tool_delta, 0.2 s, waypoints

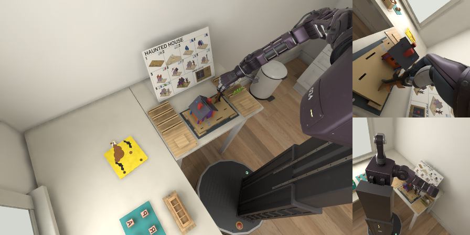R 265 782 641, -22 96 16, -86 -12 -50, 0, tips 13 33 104, 21 43 106, 6 44 105, -8 36 47, -18 35 43. Base. Camera 921, 3 86 51, 100 -3 0

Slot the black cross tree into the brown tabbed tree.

R501499502499499500501t508539475i492479488m498482489r500499500l500500500 B500500500
